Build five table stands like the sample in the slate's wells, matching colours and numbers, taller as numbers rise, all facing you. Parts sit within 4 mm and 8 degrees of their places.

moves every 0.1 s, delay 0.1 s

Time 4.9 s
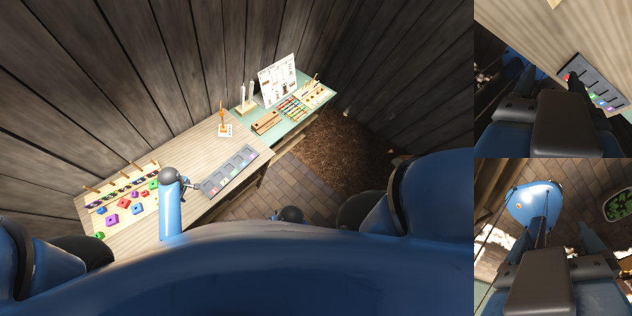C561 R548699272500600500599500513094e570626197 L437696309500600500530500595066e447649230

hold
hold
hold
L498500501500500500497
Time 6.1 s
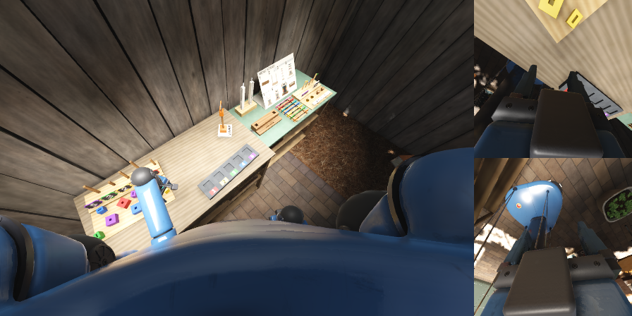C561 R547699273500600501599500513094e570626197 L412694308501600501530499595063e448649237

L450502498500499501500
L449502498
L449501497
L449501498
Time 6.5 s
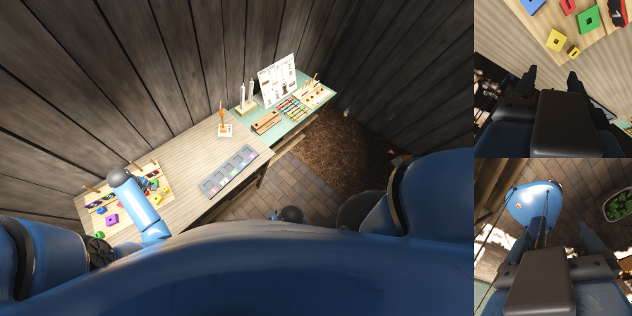C561 R547699273500600501599500513094e570626197 L390695308501600501529499596063e442649246

L449502498
L450502498
L450501498
L450501498
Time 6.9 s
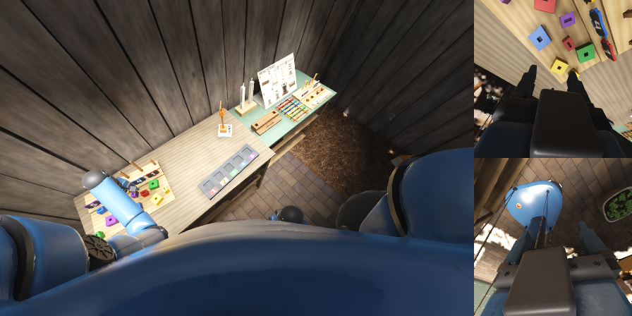C561 R547699273500600501599500513094e570626197 L367696307500600501529499596063e430647255

L451501498
L453501498499499501500
L460501498
L468501499
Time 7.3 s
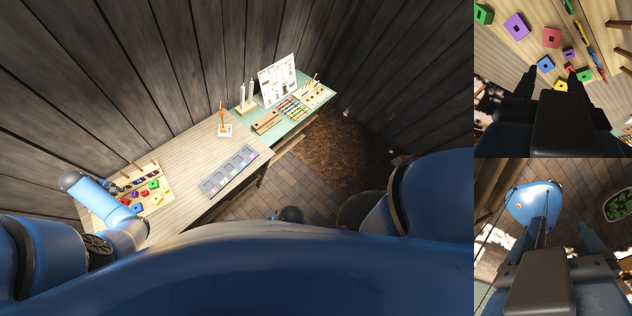C561 R547699273500600501599500513094e570626197 L346696306500600500528500596063e415642262

L478501499
L487501499
L494500500
L499500500
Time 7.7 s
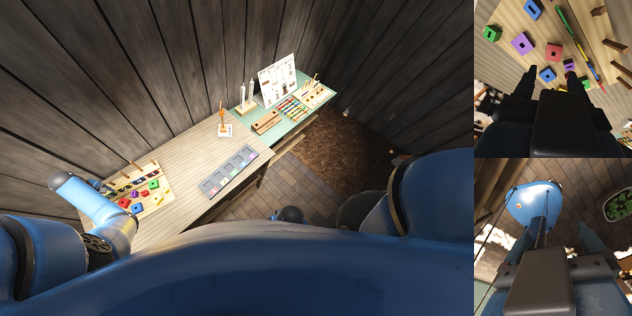C561 R547699273500600501599500513094e570626197 L338697306500600500528500596063e407638265

L500500500
hold
R500500500
R500504500e500504500 L500504500e500504500
R500511500e500511500 L500511500e500511500
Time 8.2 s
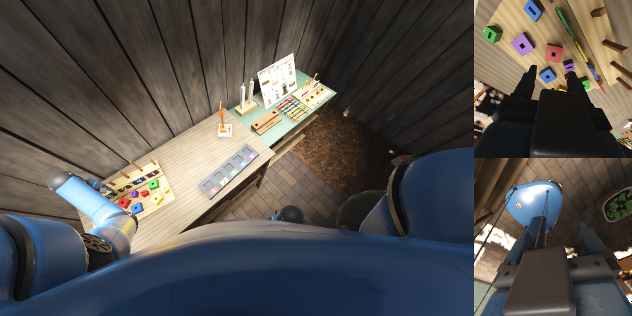C561 R547699273500600501599500513094e570626197 L337697306500600500528500596063e406637265

R500518500e500518500 L500518500e500518500
R500523500e500521500 L500523500e500521500
R500526500e500522501 L500526500e500521500
R500523500e500521500 L500523500e500520500
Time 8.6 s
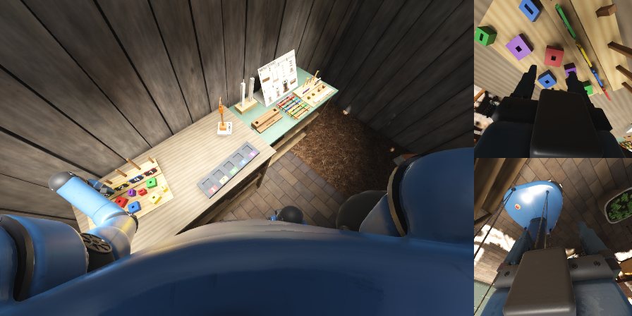C561 R547700273500600500599500513094e570625197 L337699306500600500528500596063e406636265

R500519500e500520500 L500518500e500520500
R500518500e500520500 L500518500e500520500
R500519500e500520500 L500519500e500520500
R500520500e500520500 L500520500e500520500
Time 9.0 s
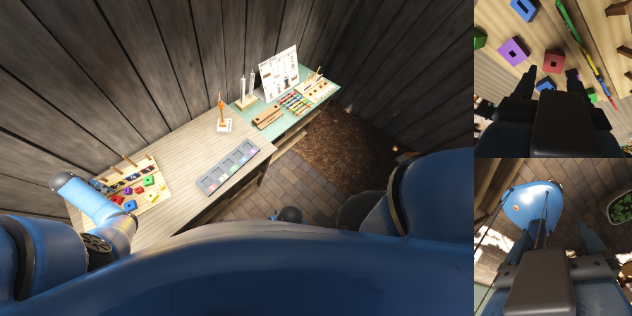C561 R547700273500600500599500513094e570625197 L337699306500600500528500596063e406636265

R500519500e500520500 L500519500e500520500
R500515500e500519499 L500515500e500520500
R500507500e500513499 L500507500e500514500
hold
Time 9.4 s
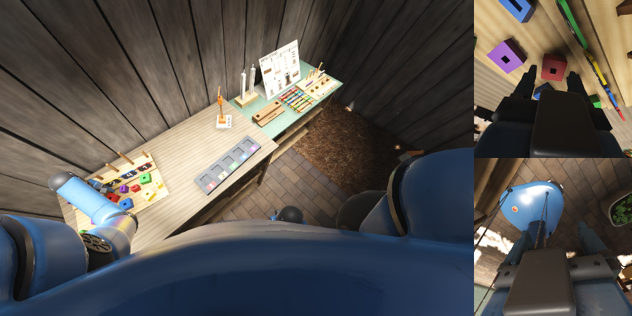C561 R547699273500600501599500513094e570625197 L337698306500600500528500596063e406636265

hold
hold
hold
hold
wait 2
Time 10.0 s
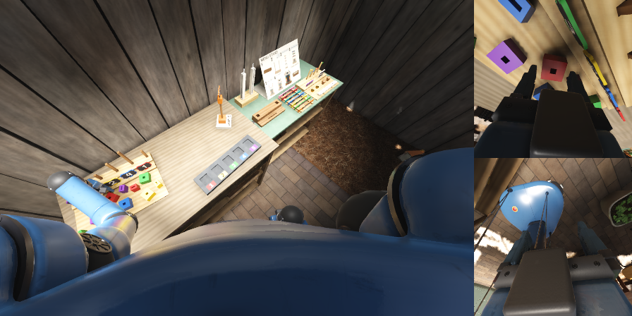C561 R547699273500600501599500513094e570626197 L337697306500600500528500596063e406637265

L501507499
L501513499
L501514500
L500512500
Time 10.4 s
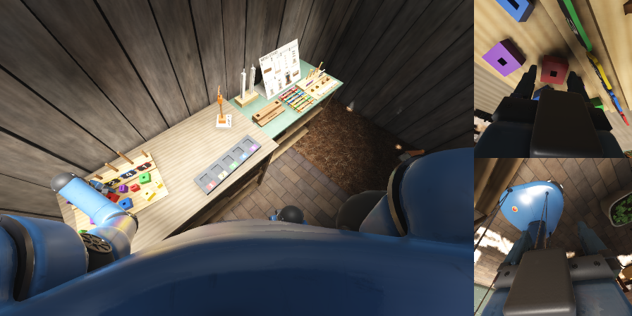C561 R547699273500600501599500513094e570626197 L338701306500600500528500596063e406637265

L500509500
L500506500
hold
hold
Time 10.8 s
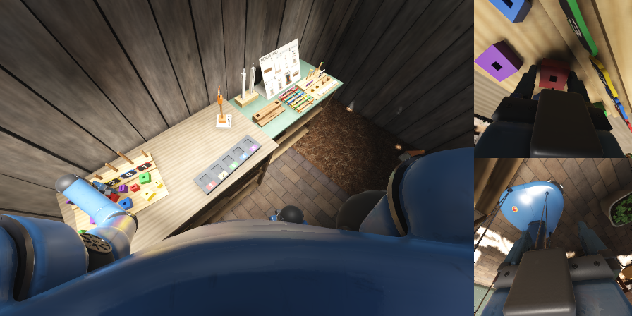C561 R547699273500600501599500513094e570626197 L338704306500600500528500596063e406637265

L500500500501500499476
hold
L500500500500500500500
hold
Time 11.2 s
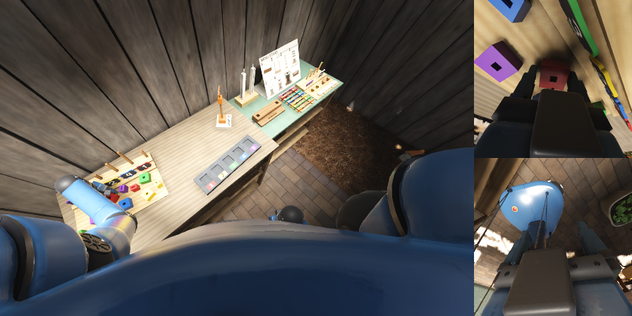C561 R547699273500600501599500513094e570626197 L338704306500600500528499596057e406637265

hold
hold
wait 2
L500488500
L502477501500501500500
